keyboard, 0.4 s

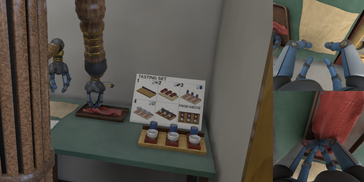R -235 591 1584, 0 100 0, -57 0 -82, 2, tips 0 -10 179, 13 2 179, -1 12 179, -12 2 180. L -469 488 1601, 0 100 7, -67 5 -74, 66, tips 0 43 179, 43 0 179, 0 -43 179, -43 0 179. Base. Camera 617, 2 28 96, 100 -6 0

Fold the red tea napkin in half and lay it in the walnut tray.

R> a1 r4 w1 x2
